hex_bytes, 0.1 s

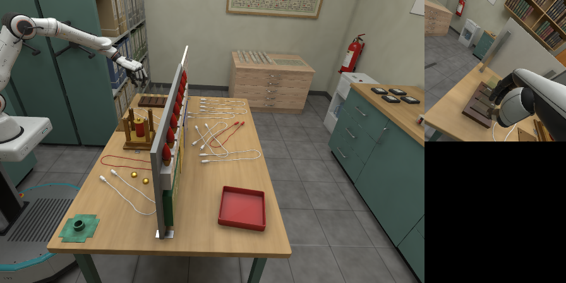R -432 625 1497, 16 99 -1, 99 -16 1, 18, tips 22 46 177, 34 86 178, 9 87 178, -14 57 94, -30 55 85. Base. Camera 753, 3 57 82, 100 -6 0

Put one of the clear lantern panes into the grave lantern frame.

8087FD82F800800800DE5800800800800800800800800800800800800800800800800800800
